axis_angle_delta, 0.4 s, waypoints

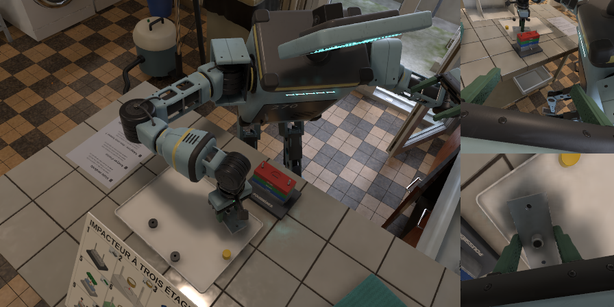R 467 -306 48, 1 0 -100, 41 -91 0, 50. L 316 283 286, 5 -89 -45, -100 -4 -3, 110. Base. Camera 949 -439 950, -60 15 -78, 16 98 6

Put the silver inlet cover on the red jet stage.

right position: -1.3 8.1 10.5; rotation: -0.01 -0.01 1.00 17.2; gripper: 3.8
left position: 0.0 0.0 0.0
base: 0.0 0.0 0.0
